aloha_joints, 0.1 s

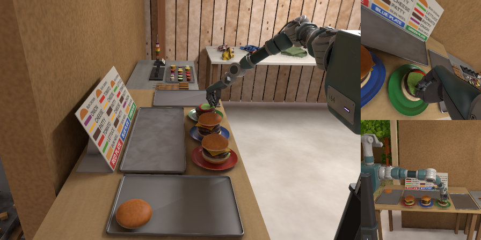R joints 66 98 -108 76 122 -13 -20, 342 -675 80, 0 0 -100, 92 -39 0, 0, tips 14 37 125, 22 50 126, 4 50 126, -12 47 122, -28 49 109. Torso joints 831. Base. Camera 505 677 639, 0 -90 -43, -100 -1 2
[1.144, 1.712, -1.892, 1.322, 2.132, -0.235, -0.346, 0.00, 0.014, 0.037, 0.125, 0.022, 0.050, 0.126, 0.004, 0.050, 0.126, -0.012, 0.047, 0.122, -0.028, 0.049, 0.109, 0.831, 0.000, 0.000, 0.000]

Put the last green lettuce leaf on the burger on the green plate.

[1.139, 1.716, -1.882, 1.326, 2.118, -0.239, -0.334, 0.00, 0.015, 0.042, 0.123, 0.021, 0.050, 0.125, 0.004, 0.052, 0.125, -0.013, 0.051, 0.122, -0.029, 0.053, 0.110, 0.831, 0.000, 0.000, 0.000]
